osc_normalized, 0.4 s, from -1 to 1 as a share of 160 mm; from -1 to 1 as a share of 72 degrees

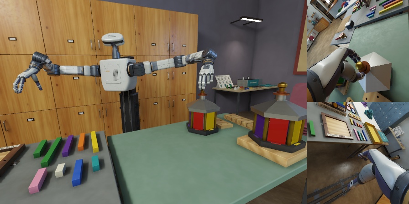R 601 -271 283, 0 0 -100, 100 0 0, 96, tips 15 -12 123, 21 106 124, 4 106 125, -13 107 122, -28 104 102. L 258 730 261, 1 0 -100, -99 11 -1, 44, tips 15 -18 124, 24 -76 125, 6 -76 125, -10 -41 63, -22 -40 57. Base. Camera 1164 759 368, -91 -35 -21, -35 94 -4

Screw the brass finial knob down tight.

[0.000, 0.000, 0.000, 0.000, 0.000, 0.000, -1.00, 0.000, 0.000, 0.000, 0.000, 0.000, 0.000, 0.000, 0.000, 0.000, 0.000, 0.000, 0.000, 0.000, 0.000, 0.000, 0.000, 0.000, 0.000, 0.000, 0.000, 0.000, 0.23, 0.002, -0.029, 0.000, 0.000, 0.025, 0.000, 0.000, 0.035, 0.000, 0.000, 0.008, 0.010, 0.003, 0.011, 0.017, 0.000, 0.000, 0.000]
